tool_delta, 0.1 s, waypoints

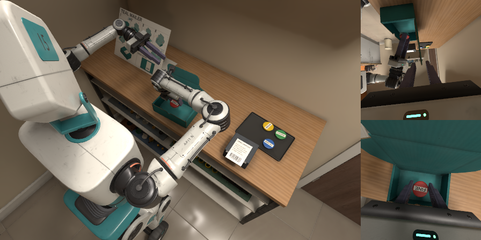R -42 812 669, 21 93 31, 83 0 -55, 51. L -113 650 805, 77 35 -53, 55 4 83, 34. Base. Camera 1701, -2 83 56, 100 2 0

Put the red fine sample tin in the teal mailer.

R487500535500500498488 L501501501 B500500500
